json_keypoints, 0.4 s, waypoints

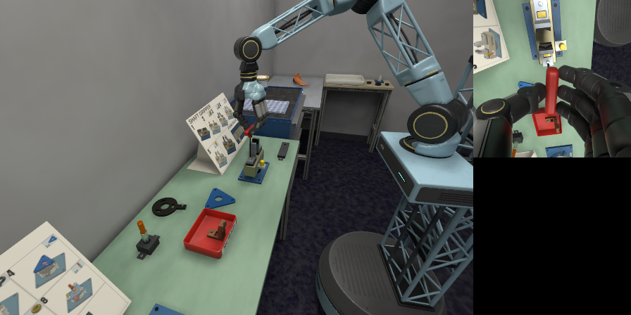R 702 28 1127, -5 8 -100, -96 29 7, 12, tips 0 -19 176, 30 16 178, 0 16 177, -30 16 178. Camera 573 858 1511, 19 -82 -53, -98 -20 -4
{"arm": {"points": [707.1, 18.7, 1246.7, 716.9, 23.1, 1126.1, 686.3, 32.3, 1128.2], "thumb": [0.0, -19.0, 175.7], "index": [30.3, 16.1, 177.7], "middle": [0.0, 16.4, 177.5], "ring": [-30.3, 16.3, 177.7]}}

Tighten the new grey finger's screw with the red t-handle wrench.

{"arm": {"points": [713.6, 21.4, 1245.6, 714.0, 28.9, 1125.4, 694.6, 24.4, 1126.7], "thumb": [0.0, 3.0, 165.9], "index": [30.3, 2.8, 172.9], "middle": [0.0, 4.6, 172.7], "ring": [-30.3, 3.0, 173.0]}}
